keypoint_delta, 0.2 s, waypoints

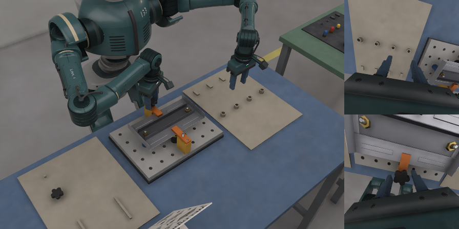R -51 995 1024, 1 100 1, -43 1 -90, 51. L 283 947 1088, 0 100 0, -78 0 -62, 50. Base. Camera 1971, 2 72 69, 100 -3 0

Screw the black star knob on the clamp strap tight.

R500499500441501501560500500 L501500500497499499497501499 B500500500
